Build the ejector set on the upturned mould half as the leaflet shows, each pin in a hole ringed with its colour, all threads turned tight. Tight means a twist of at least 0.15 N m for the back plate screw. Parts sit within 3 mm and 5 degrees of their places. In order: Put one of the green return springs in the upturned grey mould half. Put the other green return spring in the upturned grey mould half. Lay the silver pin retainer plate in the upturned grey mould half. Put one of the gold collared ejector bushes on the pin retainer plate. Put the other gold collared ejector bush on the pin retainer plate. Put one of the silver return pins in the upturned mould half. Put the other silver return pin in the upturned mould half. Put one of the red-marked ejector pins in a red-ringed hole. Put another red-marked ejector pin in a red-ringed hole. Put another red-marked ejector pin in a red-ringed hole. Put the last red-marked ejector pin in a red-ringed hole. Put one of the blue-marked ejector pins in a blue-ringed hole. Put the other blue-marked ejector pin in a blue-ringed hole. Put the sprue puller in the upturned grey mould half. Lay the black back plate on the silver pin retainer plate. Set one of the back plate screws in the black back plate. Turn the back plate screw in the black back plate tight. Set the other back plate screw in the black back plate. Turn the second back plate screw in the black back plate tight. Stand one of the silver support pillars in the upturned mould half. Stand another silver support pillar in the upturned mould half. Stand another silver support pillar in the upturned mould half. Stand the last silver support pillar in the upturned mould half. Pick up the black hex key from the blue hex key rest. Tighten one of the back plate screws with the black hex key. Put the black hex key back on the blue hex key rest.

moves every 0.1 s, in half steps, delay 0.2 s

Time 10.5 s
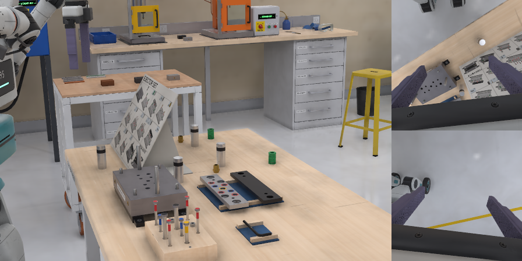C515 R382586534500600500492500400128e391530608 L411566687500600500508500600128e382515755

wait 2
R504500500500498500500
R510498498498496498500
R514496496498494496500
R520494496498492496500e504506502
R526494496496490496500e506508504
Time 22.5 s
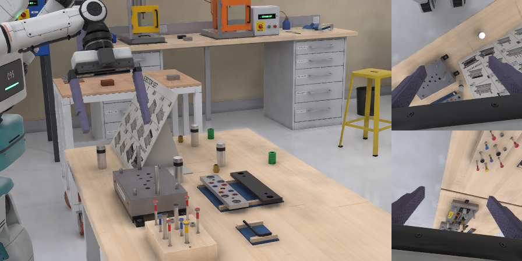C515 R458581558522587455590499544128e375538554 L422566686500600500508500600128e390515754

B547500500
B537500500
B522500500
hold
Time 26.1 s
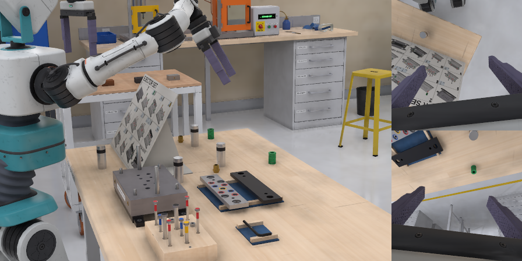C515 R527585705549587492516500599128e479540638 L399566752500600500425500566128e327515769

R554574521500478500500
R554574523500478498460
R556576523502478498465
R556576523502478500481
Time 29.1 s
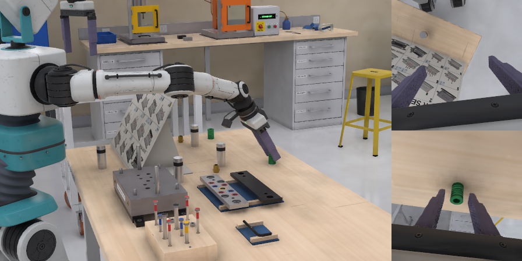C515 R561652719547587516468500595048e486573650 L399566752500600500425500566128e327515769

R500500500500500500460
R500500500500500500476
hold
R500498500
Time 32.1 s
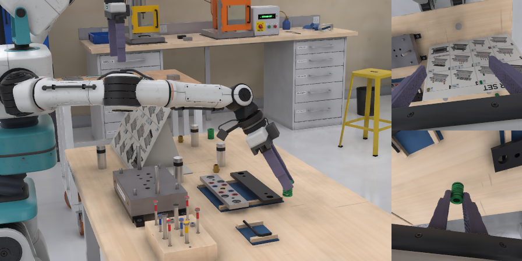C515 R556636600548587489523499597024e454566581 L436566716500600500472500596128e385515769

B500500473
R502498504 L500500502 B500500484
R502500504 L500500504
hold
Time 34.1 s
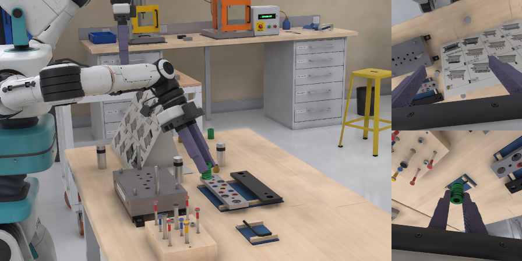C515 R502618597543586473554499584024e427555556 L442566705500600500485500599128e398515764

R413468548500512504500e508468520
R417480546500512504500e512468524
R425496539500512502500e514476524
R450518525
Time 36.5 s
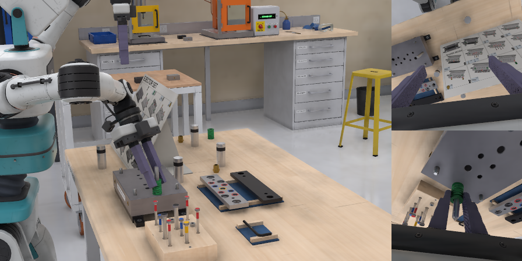C515 R471635613538587467566500575024e435556563 L442566705500600500485500599128e398515764

R500500500500502500510 L514500506500492502481
R500496500 L530500511498484506460
R500478502 L544500517496476510460
R500454500 L554500521496470510460
R504434490500502500500 L558500521496468510460
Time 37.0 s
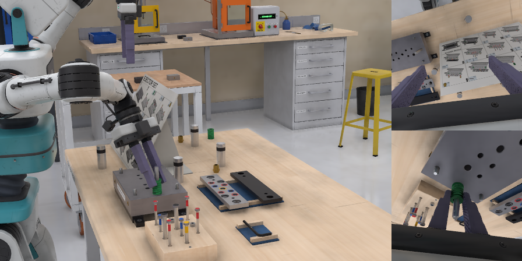C515 R471633613537587467566500575034e435556563 L448566707496600498474501596108e402516763

R508424476500504500500 L560502521496466512460e532514473
R519428452500512500500 L562502521496466512500e533516469
R527436432500518500500 L560500521494466510500e535520471
R531442421500520500500 L558504523492466508500
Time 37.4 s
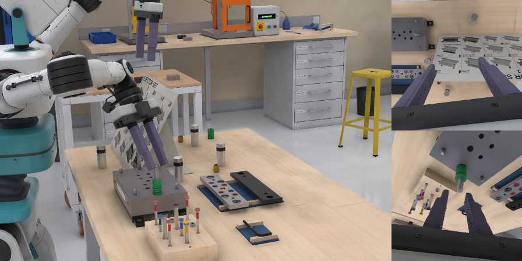C515 R473620609537587466568500573034e431552560 L459566712488599493453500588087e407519759

R533446417498520500500 L552508525492468508500
R533446417498520500500 L543518531492468508500
R533446417498522500500e478492486 L537526535492466506500
R533446417498522500500e484488492 L529532541490466506500
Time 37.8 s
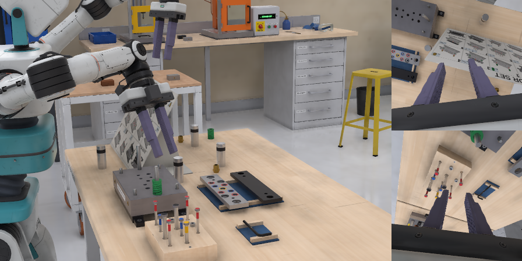C515 R480607591531587461579500562034e423552553 L471567717483597484432501573048e415525753

R533446419498520498500 L523538546490466506500
R533446419498520498500 L521542546490466506500
R533444419498520500500 L521540544490468506500
R531446421498520500500 L523540546488468506500
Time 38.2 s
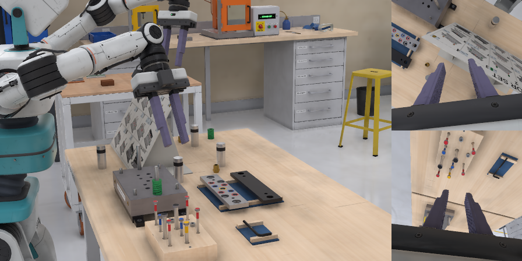C515 R487595573524587457588500548034e419550551 L477575727484595472415501552048e418531759

R529452427498518498500 L523540546488466504500
R523462444498514498500 L523540546488466502500
R515474464498510498500 L523540546488468502500
R510486482 L523540546488468502500
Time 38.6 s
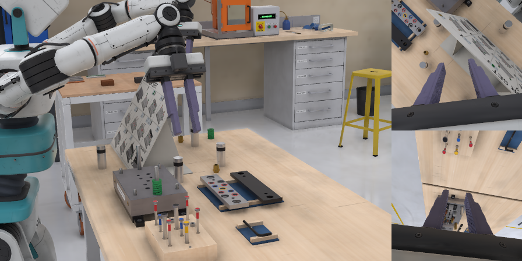C515 R494584556517587454594500535034e420548552 L482584737489591460404501529048e417537769

L523540546488466502500e487538542
L525540546488466500500e485542542
Re496494500 L525540548488468498500
R500500500 L525540548488468498500
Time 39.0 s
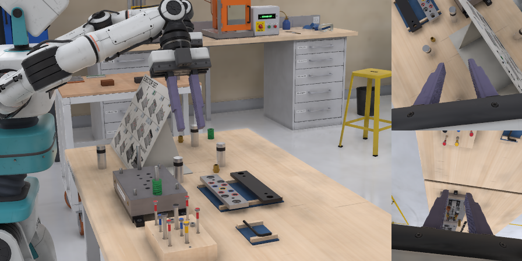C515 R496581553516587453595500532034e421547553 L487593747499586450400501503048e414545778

L525540548488466498500
L527540548488466498500e475540534
L527538548488466496500
L527540550488466496500
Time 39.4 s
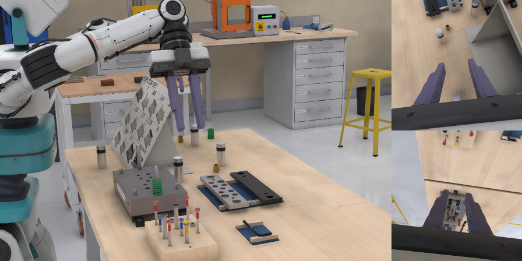C515 R495581553516587453595500532034e420546553 L493602758514581443403501477048e410552786

L527538550488466494500
L527538552490466492500
L527540552490468492500
L527540552490468492500
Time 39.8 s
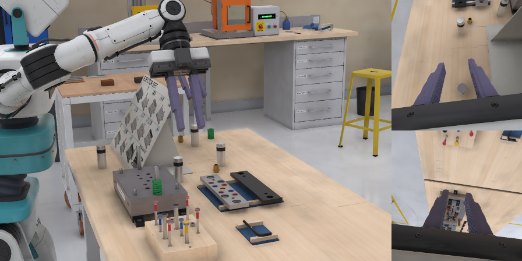C515 R496581553516587453595500532034e420546553 L499611769532575442412501453048e404560793

L527538552490466492500
L527538552490466492500
L527540554492466490500
Re500500500 L527540556492466490500e476542514
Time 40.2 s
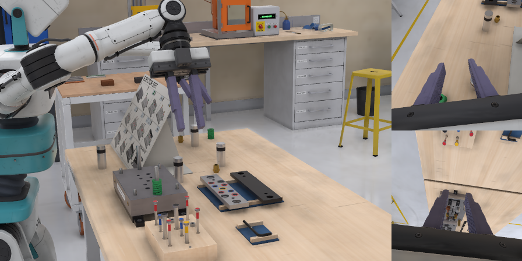C515 R496581553516587453595500532034e420546553 L505620780550568447427501432048e399567797

L525540554492466490500
L523550550494470490500
L521556542494474492500e490544500
L512554526496484496500e496546496
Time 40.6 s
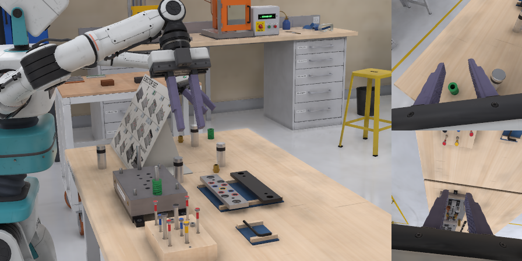C515 R495581553516587453595500532034e420546553 L510629792567561458447501415048e394575800

L504544510498494498500e498534494
L502524502
hold
hold
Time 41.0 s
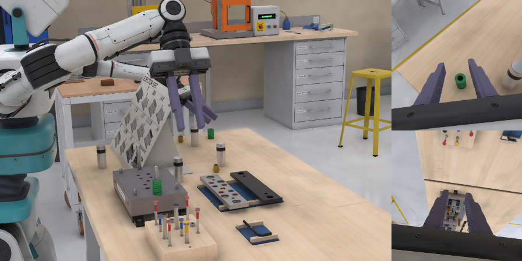C515 R496581553516587453595500532034e420546553 L513640797573557463455500411048e393584800

hold
L498514498
L496528496502500500500
L498536498
L500536500e502528492
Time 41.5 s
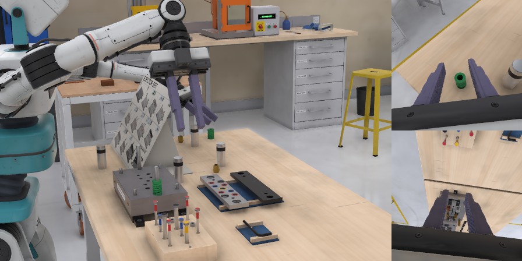C515 R495581553516587453595500532034e420546553 L513641797573557463455500411048e394585799

L500534500
L500528500
L500514500
hold
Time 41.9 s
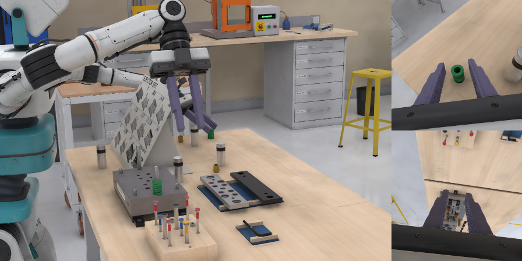C515 R495581553516587453595500532034e420546553 L512649797573558464455500411048e394590798

hold
L500502500500500500460
L500502500500500500460
L500500500500500500460
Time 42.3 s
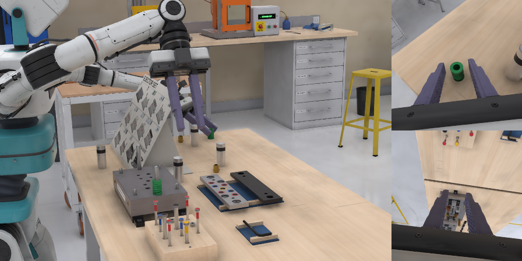C515 R495581553516587453595500532034e420546554 L512651797573558464455501411048e395591797

hold
L500500500500500500462
hold
L500496500
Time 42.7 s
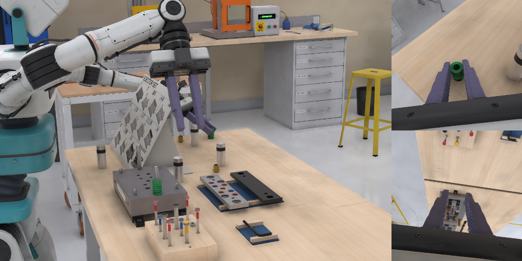C515 R495581553516587453595500532034e420546554 L512651797573558464455501411024e395591797

L500476500
L500452500
L500430500
L500418496502502498500
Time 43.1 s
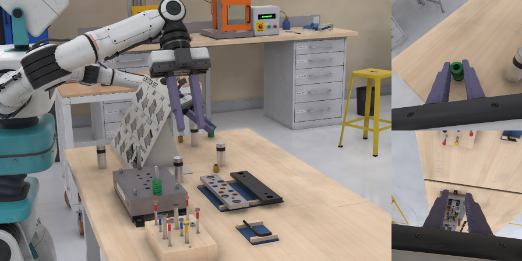C515 R496581553516587453595500532034e420546554 L512648797573558464455500411024e394590798

L502408488506508496500
L504404480510514494500e496456508
L505422472518520490500
L505448464522524486500
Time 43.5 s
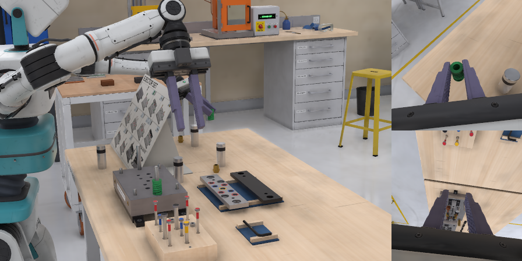C515 R495581553516587453595500532034e420546554 L513629795573557463452505412024e391583801

L505468460522524486500
L505480462522524486500
L505484460522526486500
L505486460522526486500
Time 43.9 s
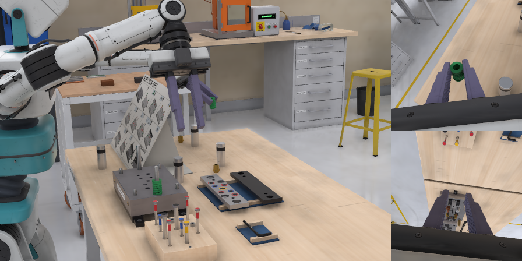C515 R495581553516587453595500532034e420546554 L514618787572557460439524424024e391577802

L505486462522526486500
L503484464524526484500
L503484462522524484500
L501484462522524484500
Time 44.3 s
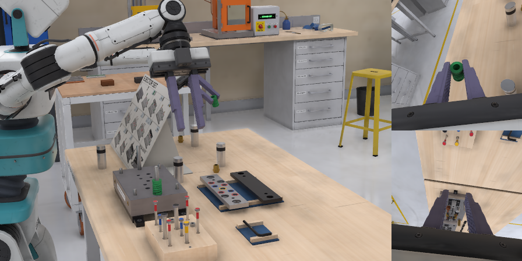C515 R496581553516587453595500532034e420546554 L515615779570556455429543444024e393577801

L501484464522524484500
L501484462522524484500
L501484462522524484500
L499484464522524484500
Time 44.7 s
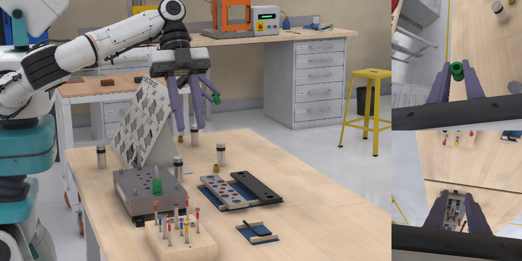C515 R496581553516587453595500532034e420546554 L516611769568556452428562470024e395577800

L497484466522524484500
L497484464522524484500e508494496
L499486464522524482500e510492496
L497486464522524482500e510496496
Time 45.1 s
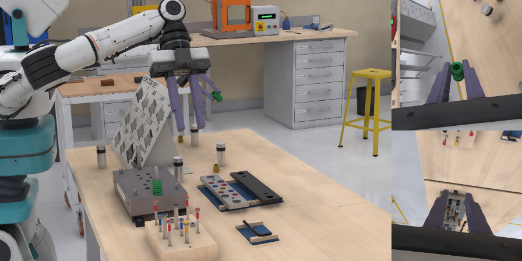C515 R496581553516587453595500532034e420546554 L515608762566556449432573491024e396577799

L497484466520524482500e504496498
L497484466520524482500e506496496
L495484466522524482500
L493486466522524482500
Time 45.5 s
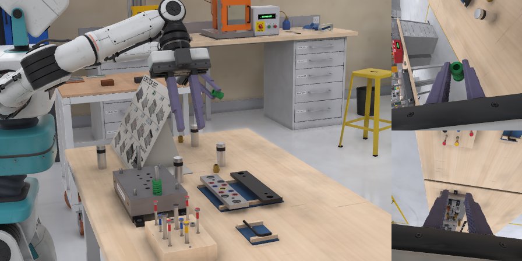C515 R495582553516587453595500532034e420546554 L515605754564555447444581516024e397575798

L495486466522524482500
L495486466520524482500
L493484466520524482500
L493484468520524480500
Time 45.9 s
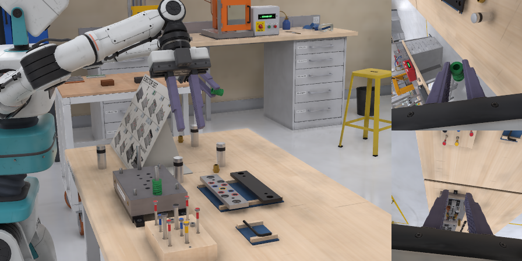C515 R496581553516587453595500532034e420546553 L514601746562556444461583539024e399575797

L493484468520522480500
L491488468520522480500
L491486468522524480500
L491486468522524482500
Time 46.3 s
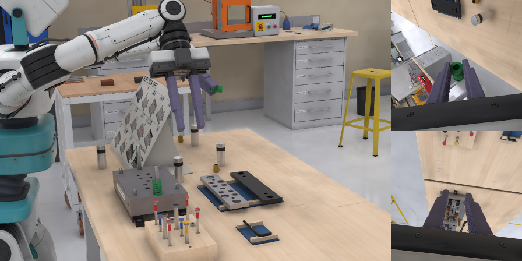C515 R496581553516587453595500532034e420546553 L513598739560555442482580558024e400575797

L491486468520522480500
L491486468518524480500
L491488470520524480500
L491488470520522480500e508490496
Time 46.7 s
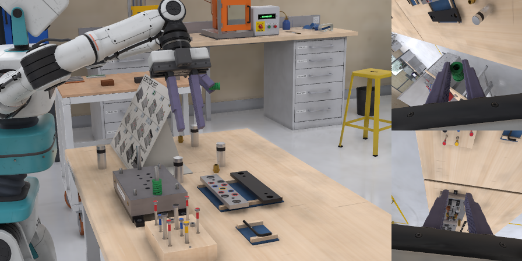C515 R496581553516587453595500532034e420546553 L511595732558556440506570571024e402574796

L489486470520522480500e504488498
L487486470520524480500
L487486472520524478500
L489488470518522478500
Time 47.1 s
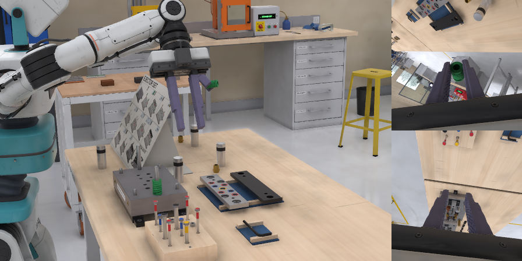C515 R495581553516587453595500532034e420546553 L509592725556556439529556578024e404573795

L489488470518522480500
L487488470520524480500
L487486472520524478500
L488488474518522478500
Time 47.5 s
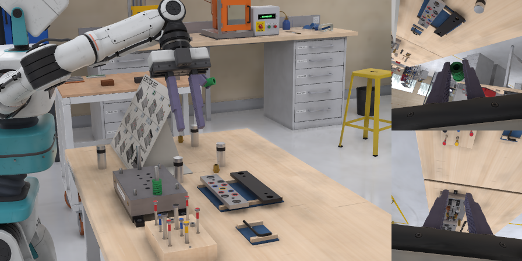C515 R496581553516587453595500532034e420546554 L506589719554556437551537577024e405573793

L486488474518522478500
L485488472518522478500
L485488472518522478500
L485488472520522478500
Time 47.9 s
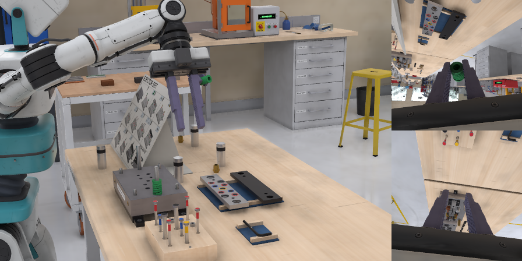C515 R496581553516587453595500532034e420546554 L503587713552557436569516571024e406572792

L486488474520524478500
L486490474518524478500e504488496
L486490476518522478500e502490498
L486490476518522478500
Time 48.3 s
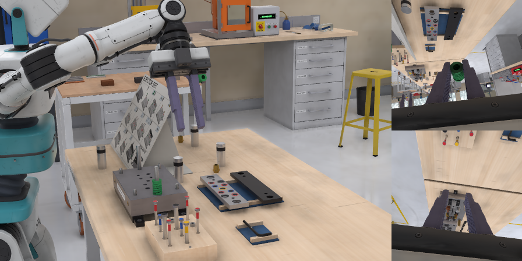C515 R495581553516587453595500532034e420546554 L500584707551557436581493558024e408571791

L484490474518522478500
L486490474518522478500
L486490476518522478500
L484490476518522478500
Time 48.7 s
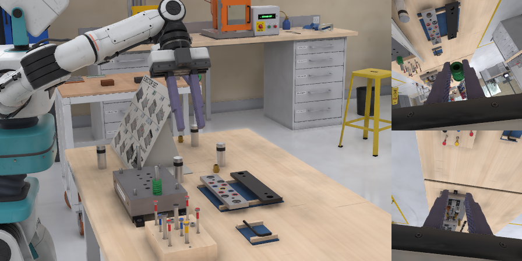C515 R496581553516587453595500532034e420546554 L496582700550558435587468538024e409569790

L482490476518522476500
L482492476518524476500
L484492478518524478500
L486492480516520480500
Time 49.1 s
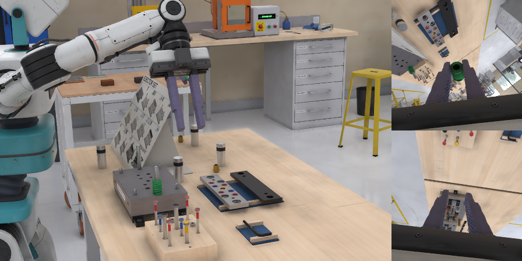C515 R495581553516587453595500532034e420546554 L493580695549558435584448517024e411569789

L490494488508512486500
hold
L500500500500500500500
hold
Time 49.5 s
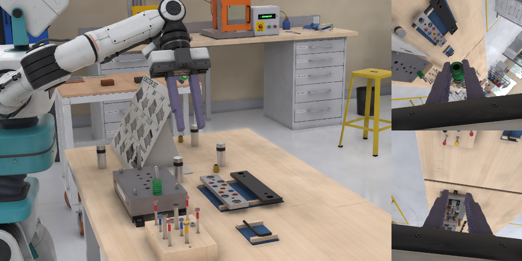C515 R495581553516587453595500532034e420546554 L490579692548558434579439504024e411568788

L500500498502502498500
L494496490508510490500
L486492482514516482500e502490498
L482492478518520476500e500484498
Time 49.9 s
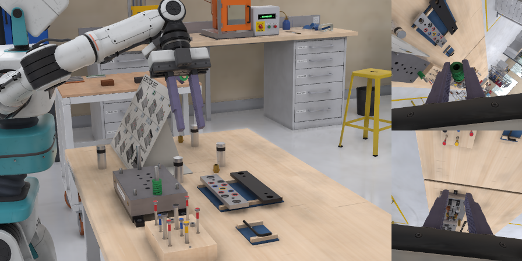C515 R496581553516587453595500532034e420546554 L490579692548558434578438502024e411568788

L482492478518522476500e502488496
L482492480518522478500e506496494
L482492480518522476500e506496494
L482494480516524476500e504498496
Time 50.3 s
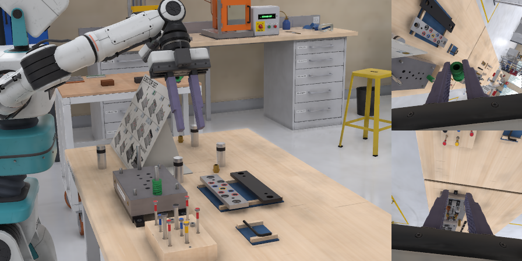C515 R495581553516587453595500532034e420546554 L486577687548559435565426482024e412566787

L482492478516524476500
L482492480516522476500
L480494480518522476500
L480494480518522476500
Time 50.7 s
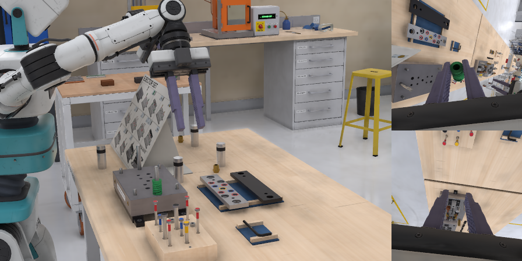C515 R496581553516587453595500532034e420546553 L482575683547558434545420461024e413565786

L482494482516522478500
L480494482516522478500
L480494482516522476500
L480494482516522476500
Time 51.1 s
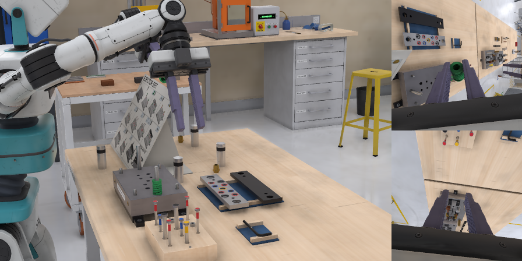C515 R496581553516587453595500532034e420546553 L478574678546559434522420445024e414564785

L480494482516522476500
L482496482518522476500
L480496482518522476500e502488496
L480496484516522476500e500490498
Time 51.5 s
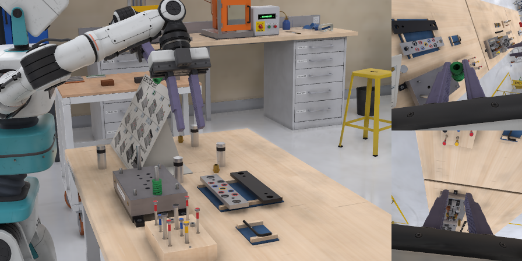C515 R495581553516587453595500532034e420546553 L473573674546559433493427432024e416562783

L480496484516522476500e502492496
L480496484516522476500e502492496
L480496484516522476500
L480496484516522476500
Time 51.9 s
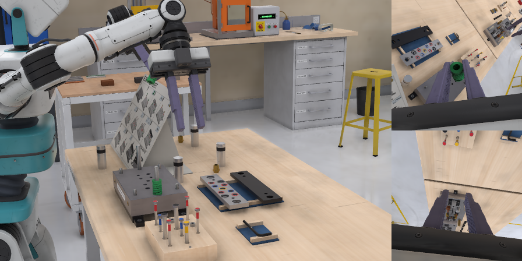C515 R495581553516587453595500532034e420546554 L469572671546558433471438427024e416561782

L480496484516522474500
L480496486516522474500
L478496486516522476500
L478498486516522476500
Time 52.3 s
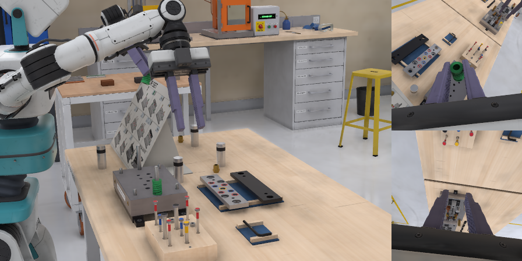C515 R495581553516587453595500532034e420546554 L465571667546558433448456427024e417559781

L480500486516522476500
L480502486516522476500
L480508486516520476500
L478532488516520476500
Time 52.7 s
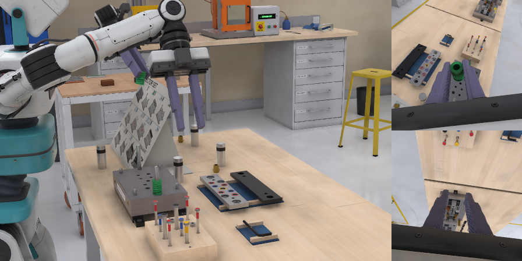C515 R496581553516587453595500532034e420546554 L459571664545558432428479434024e417558779

L480560488514520478500
L488582492508514484500e500536508
L494596496504508492500
L496592498
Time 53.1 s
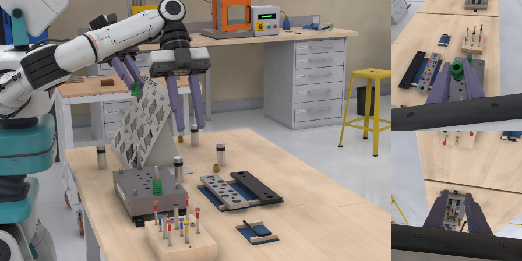C515 R496581553516587453595500532034e420546554 L456583661546557432417498444024e418562780

L498584500
L500580502
L500576500
L500564500
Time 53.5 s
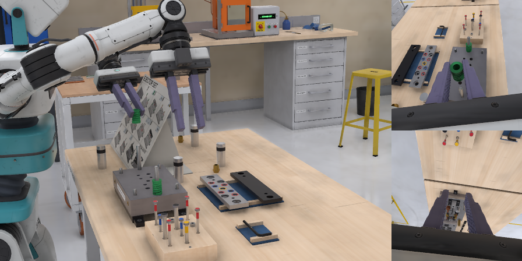C515 R496581553516587453595500532034e420546553 L455600661545557431417500445024e418571781

L498548500
L498526502502500500500
hold
L500500500
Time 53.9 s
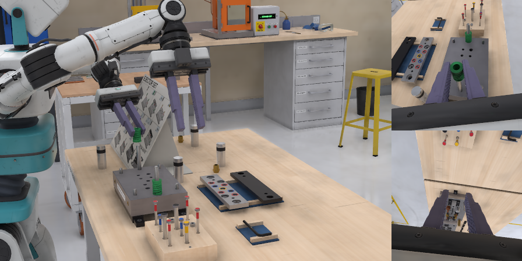C515 R496581553516587453595500532034e420546553 L455613661545557431417499445024e417581782

hold
L502500500
L506510500
L506522500
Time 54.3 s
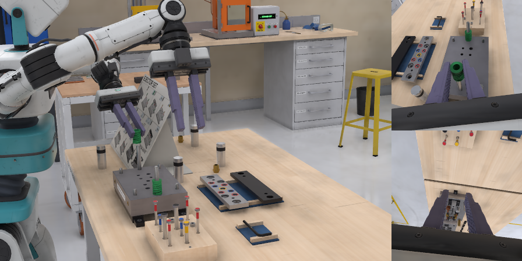C515 R495581553516587453595500532034e420546553 L455614661545557432417500445024e417581782

L504532500
L502540500
L502550500
L502558500
